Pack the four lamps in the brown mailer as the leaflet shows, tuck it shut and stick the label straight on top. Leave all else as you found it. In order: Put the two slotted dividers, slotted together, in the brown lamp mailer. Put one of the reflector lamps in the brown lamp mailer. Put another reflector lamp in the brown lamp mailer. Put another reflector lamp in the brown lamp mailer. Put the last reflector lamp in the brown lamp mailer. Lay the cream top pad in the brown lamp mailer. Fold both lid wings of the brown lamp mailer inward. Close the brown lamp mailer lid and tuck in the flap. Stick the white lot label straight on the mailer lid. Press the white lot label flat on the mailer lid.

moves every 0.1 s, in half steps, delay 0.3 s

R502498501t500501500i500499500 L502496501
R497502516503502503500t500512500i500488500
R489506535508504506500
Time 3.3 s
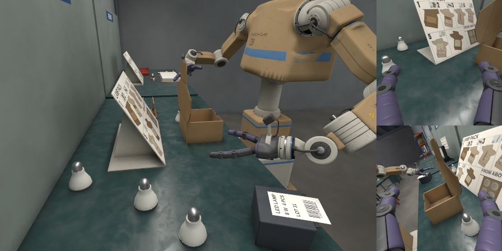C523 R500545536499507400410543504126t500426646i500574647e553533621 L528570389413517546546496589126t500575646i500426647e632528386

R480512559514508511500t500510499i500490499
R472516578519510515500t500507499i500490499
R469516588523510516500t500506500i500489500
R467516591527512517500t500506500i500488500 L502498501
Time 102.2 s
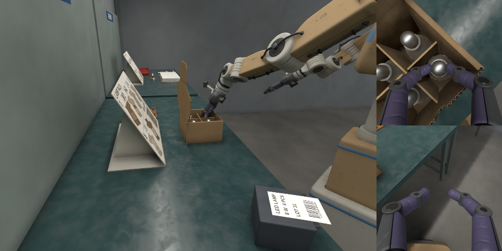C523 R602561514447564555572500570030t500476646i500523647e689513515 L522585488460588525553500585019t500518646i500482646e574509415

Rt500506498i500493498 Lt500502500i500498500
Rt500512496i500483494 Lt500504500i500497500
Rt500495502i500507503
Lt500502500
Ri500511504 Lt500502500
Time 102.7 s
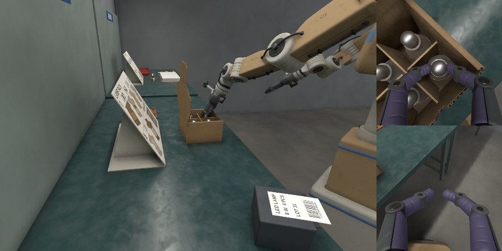C523 R602561514447564555572500570010t500485644i500512643e689513515 L522585488460588525553500585023t500520646i500480646e574509415

Rt500497501
hold
Lt500503501
R513492506502494501500 L505488497
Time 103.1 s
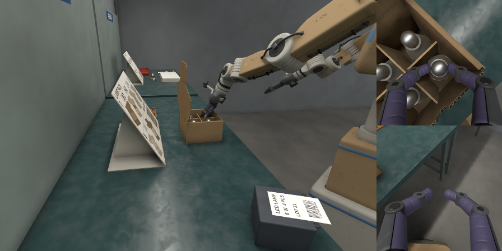C523 R602561514447564555572500570019t500481645i500517646e689513515 L522585488460588525553500585026t500521645i500478646e574509415

R530484517502486501500 L505472497
R553480530502476504500 L511452493e486512476
R574480542503468505500 L518436491500500500500
R588482551505462507500 L521426481502504504500i500499500
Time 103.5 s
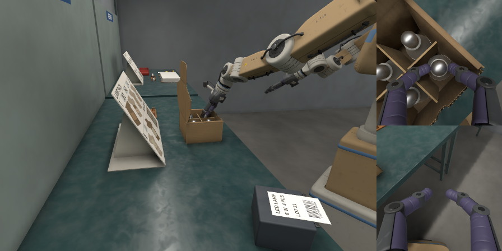C523 R603560516445564554569500572022t500481646i500519646e691513516 L522584488460588525553500585028t500523646i500478646e574510415

R595486554505460507500 L525418469508508512500
R596488553502460507500 L528428453513510519500
R595486552501462506500 L526452436515512523500
R583482544501466506500 L524478424517514524500
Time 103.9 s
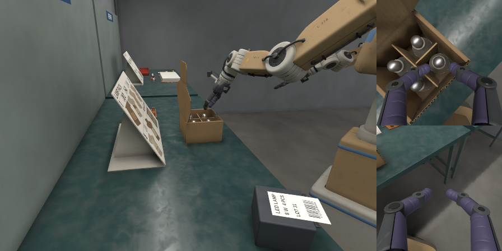C523 R618556525432560541551499586022t500480646i500519646e718512521 L525571485458587527555500584029t500524646i500478646e572515407

R563480533499472504500 L523500421517516524500
R541482523500480503500 L521512427515514520500
R518488510 L516518446513510513500
L510514469508506509500
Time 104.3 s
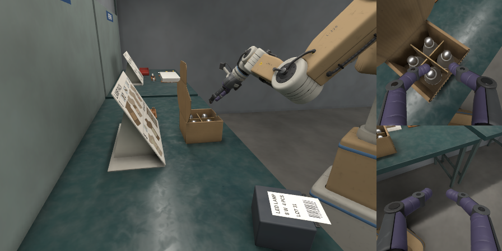C523 R637553534421557523528500596022t500480646i500519646e743494525 L531562472448575541562500578030t500524646i500477646e569524384

R500498500 L504508485
L501500496502502501500
hold
hold
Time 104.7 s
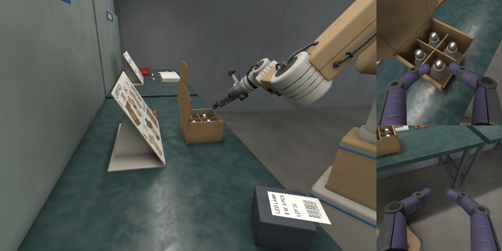C523 R640551537419556518522500598022t500480646i500519646e748487524 L534565463444566550567500574030t500524646i500477646e562520367

hold
hold
hold
R498496496 L498500496
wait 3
